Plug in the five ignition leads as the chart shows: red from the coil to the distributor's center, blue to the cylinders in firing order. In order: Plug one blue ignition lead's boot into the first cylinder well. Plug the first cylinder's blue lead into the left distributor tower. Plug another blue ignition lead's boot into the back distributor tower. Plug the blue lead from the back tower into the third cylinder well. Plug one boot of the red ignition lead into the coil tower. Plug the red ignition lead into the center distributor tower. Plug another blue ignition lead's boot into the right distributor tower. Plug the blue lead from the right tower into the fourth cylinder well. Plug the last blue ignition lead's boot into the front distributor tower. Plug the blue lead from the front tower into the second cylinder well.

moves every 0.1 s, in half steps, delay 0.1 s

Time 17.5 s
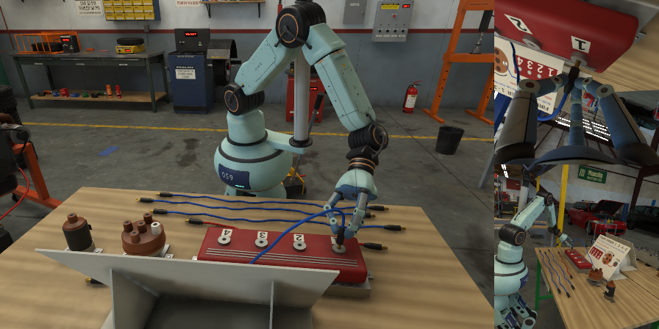C527 R554608382464560429588496452007t500477646i505502647m495503647e535506465

hold
Rt500515494i478489484m522488484
Rt500517492i476487481m524486481
Rt500519491i473486478m526485478
Rt500520490i472485477m527485477
hold
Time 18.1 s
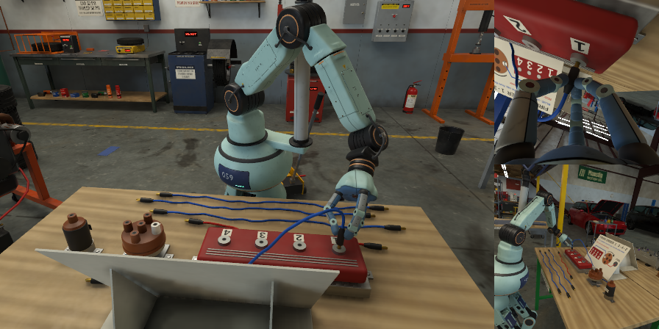C527 R554608382464560429588496452007t500477646i505502647m495503647e535506465

Rt500517492i475487480m525486480
Rt500513495i479489485m520488485
Rt500514494i478488484m522488484
R500502500t500520491i472485477m528484477
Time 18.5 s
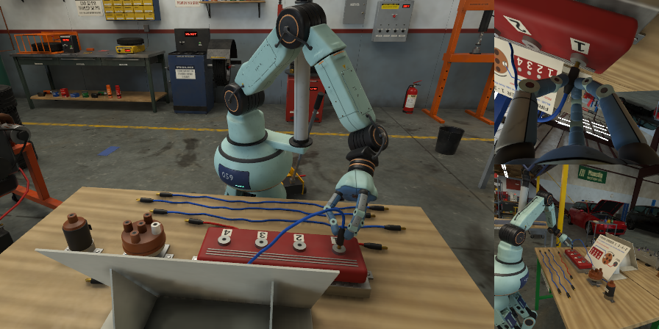C527 R554608383464560429588496452007t500477646i505502647m494503647e535506465

R500506500t500528485i465481465m535480465
R500510500t500529483i464480462m536479462
R499516498i464480462
R500520496
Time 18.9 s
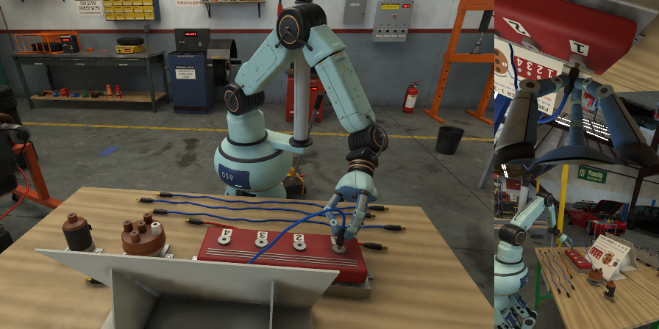C527 R554609383464560429588496452006t500479645i504502647m495503647e536506465

R500518496
R499516498t500527485
hold
Rm537478462
